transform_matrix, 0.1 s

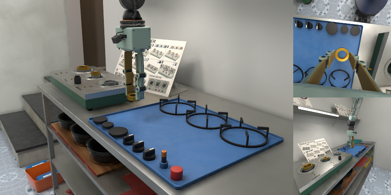R 733 -336 124, 1 -2 -100, 2 100 -2, 61. Base. Camera 191 -1209 427, 54 79 -30, 83 -56 0
matrix: -1.000 0.019 0.007 0.733 0.019 1.000 -0.020 -0.336 -0.008 -0.020 -1.000 0.124; gripper: 0.061
base: 0.000 0.000 0.000

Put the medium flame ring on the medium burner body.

matrix: -1.000 0.019 0.003 0.742 0.019 1.000 0.005 -0.281 -0.002 0.005 -1.000 0.131; gripper: 0.051
